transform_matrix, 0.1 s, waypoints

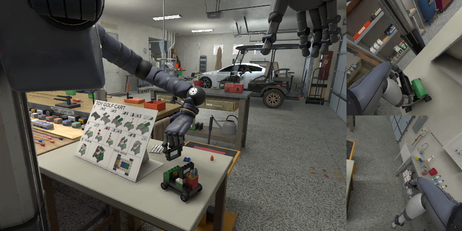R 442 -316 485, 0 0 -100, 100 0 0, 96, tips 15 -12 123, 21 106 124, 4 106 125, -13 107 122, -28 104 102. L 365 36 144, 0 -1 -100, 92 39 -1, 38, tips 15 -11 124, 14 -83 125, 7 -45 63, -10 -43 56, -22 -42 51. Base. Camera 83 -595 458, 39 89 -25, 92 -40 1
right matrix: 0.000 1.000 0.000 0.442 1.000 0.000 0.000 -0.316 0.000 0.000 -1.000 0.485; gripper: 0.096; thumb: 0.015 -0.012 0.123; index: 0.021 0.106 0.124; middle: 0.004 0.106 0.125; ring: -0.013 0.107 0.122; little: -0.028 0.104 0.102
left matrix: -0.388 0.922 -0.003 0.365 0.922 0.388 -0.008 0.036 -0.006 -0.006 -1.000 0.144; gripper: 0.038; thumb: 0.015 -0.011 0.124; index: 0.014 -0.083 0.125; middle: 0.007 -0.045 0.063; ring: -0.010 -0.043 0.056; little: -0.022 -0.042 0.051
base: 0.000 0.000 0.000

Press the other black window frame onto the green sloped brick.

right matrix: 0.000 1.000 0.000 0.442 1.000 0.000 0.001 -0.316 0.001 0.000 -1.000 0.485
left matrix: -0.393 0.920 -0.001 0.364 0.920 0.393 -0.001 0.038 -0.001 -0.001 -1.000 0.136; gripper: 0.023; thumb: 0.017 -0.040 0.118; index: 0.018 -0.053 0.119; middle: 0.007 -0.044 0.062; ring: -0.010 -0.043 0.055
